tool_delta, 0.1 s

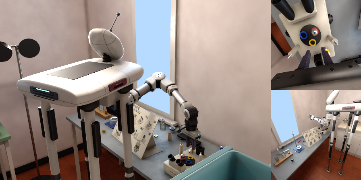R 308 873 1432, 3 100 2, -55 0 83, 37. Base. Camera 1026, -1 33 94, 100 3 0

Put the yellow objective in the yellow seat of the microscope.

R494505500500499443500 B500500500
